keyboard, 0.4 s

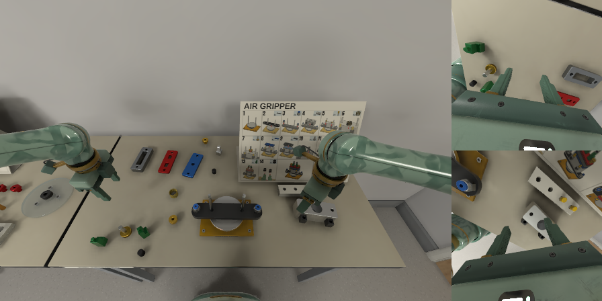R 238 475 239, 0 100 1, 67 0 74, 70. L -361 491 286, 0 100 1, 0 -1 100, 59. Base. Head 0 48. Camera 593, 0 74 67, 100 0 0

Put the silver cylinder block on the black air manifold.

R> d46 f16 w3 q28
